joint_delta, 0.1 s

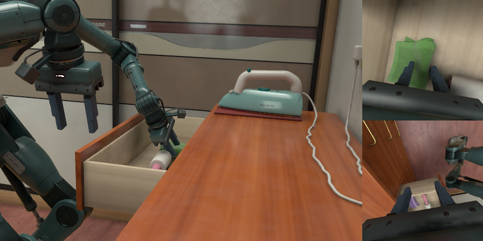R joints 49 60 -46 118 -94 93 -41, 395 -232 812, 0 26 -97, -100 0 0, 55. L joints 49 48 -88 97 24 -84 -120, 447 334 596, 32 50 -80, 1 -85 -53, 40. Torso joints 267. Base. Camera 738 -847 993, -22 95 -24, 97 23 4

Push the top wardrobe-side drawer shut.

L503500503509505495500500 B500500500
